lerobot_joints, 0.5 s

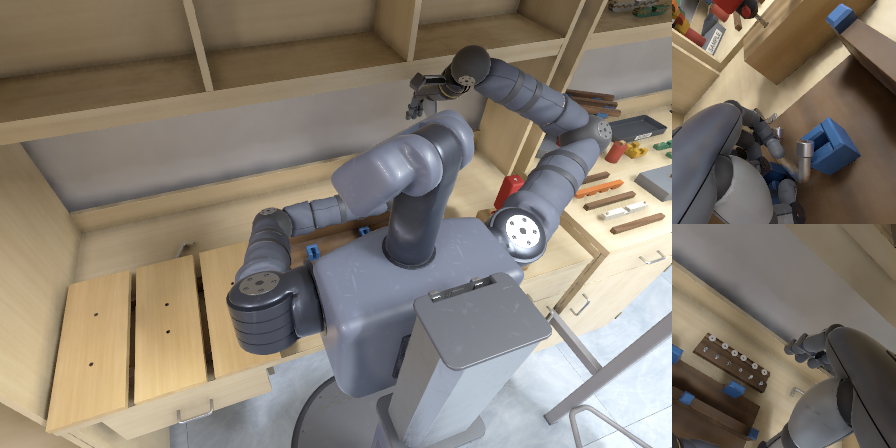R joints 112 63 -72 122 -93 98 -122, 446 -246 1107, 0 0 -100, 100 0 0, 96, tips 15 -12 123, 21 106 124, 4 106 125, -13 107 122, -28 104 102. L joints 66 -7 -89 88 56 -51 6, 370 -272 791, 11 -11 -99, 0 99 -11, 12, tips 17 -28 106, 18 -65 108, 6 -44 74, -10 -40 65, -22 -39 59. Torso joints 593. Base. Camera -264 227 1624, 65 -23 -72, -33 -94 1
{"right_j1.pos": 111.9, "right_j2.pos": 62.9, "right_j3.pos": -71.5, "right_j4.pos": 122.3, "right_j5.pos": -93.2, "right_j6.pos": 97.8, "right_j7.pos": -122.0, "right_grip.pos": 100, "right_thumb_x.pos": 14.9, "right_thumb_y.pos": -12.0, "right_thumb_z.pos": 123.1, "right_index_x.pos": 21.1, "right_index_y.pos": 105.6, "right_index_z.pos": 124.2, "right_middle_x.pos": 3.9, "right_middle_y.pos": 106.3, "right_middle_z.pos": 125.3, "right_ring_x.pos": -12.6, "right_ring_y.pos": 106.7, "right_ring_z.pos": 121.6, "right_little_x.pos": -28.1, "right_little_y.pos": 104.3, "right_little_z.pos": 102.2, "left_j1.pos": 66.4, "left_j2.pos": -7.1, "left_j3.pos": -88.6, "left_j4.pos": 88.1, "left_j5.pos": 56.1, "left_j6.pos": -50.6, "left_j7.pos": 5.8, "left_grip.pos": 12, "left_thumb_x.pos": 16.9, "left_thumb_y.pos": -28.0, "left_thumb_z.pos": 106.3, "left_index_x.pos": 18.0, "left_index_y.pos": -65.3, "left_index_z.pos": 107.6, "left_middle_x.pos": 5.7, "left_middle_y.pos": -43.8, "left_middle_z.pos": 74.3, "left_ring_x.pos": -10.2, "left_ring_y.pos": -39.7, "left_ring_z.pos": 65.5, "left_little_x.pos": -21.7, "left_little_y.pos": -39.3, "left_little_z.pos": 59.4, "t1.pos": 593.0, "forward.pos": 0.0, "left.pos": 0.0, "turn_left.pos": 0.0}

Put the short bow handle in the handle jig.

{"right_j1.pos": 112.0, "right_j2.pos": 62.8, "right_j3.pos": -71.4, "right_j4.pos": 122.1, "right_j5.pos": -93.0, "right_j6.pos": 98.0, "right_j7.pos": -122.1, "right_grip.pos": 100, "right_thumb_x.pos": 14.9, "right_thumb_y.pos": -12.0, "right_thumb_z.pos": 123.1, "right_index_x.pos": 21.1, "right_index_y.pos": 105.6, "right_index_z.pos": 124.3, "right_middle_x.pos": 3.9, "right_middle_y.pos": 106.3, "right_middle_z.pos": 125.3, "right_ring_x.pos": -12.6, "right_ring_y.pos": 106.7, "right_ring_z.pos": 121.6, "right_little_x.pos": -28.1, "right_little_y.pos": 104.3, "right_little_z.pos": 102.2, "left_j1.pos": 70.0, "left_j2.pos": -11.0, "left_j3.pos": -87.3, "left_j4.pos": 80.2, "left_j5.pos": 70.8, "left_j6.pos": -55.8, "left_j7.pos": -1.6, "left_grip.pos": 12, "left_thumb_x.pos": 17.0, "left_thumb_y.pos": -28.8, "left_thumb_z.pos": 106.3, "left_index_x.pos": 17.9, "left_index_y.pos": -65.4, "left_index_z.pos": 107.7, "left_middle_x.pos": 5.7, "left_middle_y.pos": -43.9, "left_middle_z.pos": 74.5, "left_ring_x.pos": -10.3, "left_ring_y.pos": -39.7, "left_ring_z.pos": 65.6, "left_little_x.pos": -21.3, "left_little_y.pos": -39.0, "left_little_z.pos": 59.6, "t1.pos": 591.5, "forward.pos": 0.0, "left.pos": 0.0, "turn_left.pos": 0.0}
